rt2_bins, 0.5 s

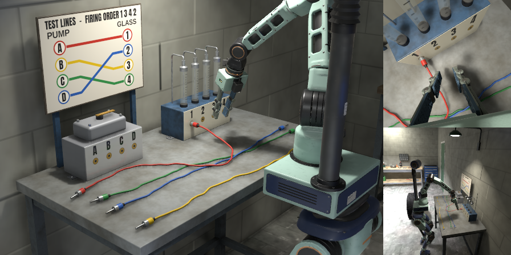R 527 -186 978, 37 -10 -93, -28 -96 -1, 34. Base. Camera -641 1307 1627, 62 -70 -35, -75 -66 0

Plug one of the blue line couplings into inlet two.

0 105 75 127 128 128 54 192 128 128 128
